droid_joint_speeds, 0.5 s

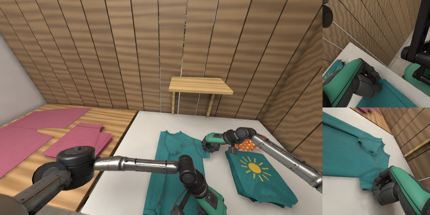R joints 49 46 -52 85 80 -56 -35, 543 -182 814, 0 1 -100, 54 84 1, 0, tips 17 45 120, 21 59 124, 4 58 123, -12 59 122, -28 61 109. L joints 61 20 -88 108 75 -58 -33, 262 -118 815, 0 1 -100, 40 91 1, 5, tips 15 -35 124, 21 -54 126, 4 -55 126, -13 -57 122, -28 -58 109. Torso joints 267. Base. Camera 134 14 1342, 83 13 -54, 15 -99 -1

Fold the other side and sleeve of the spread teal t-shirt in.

[0.01, -0.02, 0.00, -0.02, -0.01, 0.00, 0.00, 1.00, 0.001, 0.007, -0.003, -0.001, -0.011, -0.004, 0.001, -0.005, -0.001, 0.000, -0.007, 0.000, -0.001, -0.005, 0.000, 0.00, 0.01, 0.00, 0.00, 0.01, 0.00, -0.02, 1.00, 0.000, -0.009, -0.002, -0.001, 0.008, 0.000, 0.000, 0.006, 0.001, 0.000, 0.014, 0.000, -0.001, 0.015, 0.000, 0.000, 0.000, 0.000, 0.000]
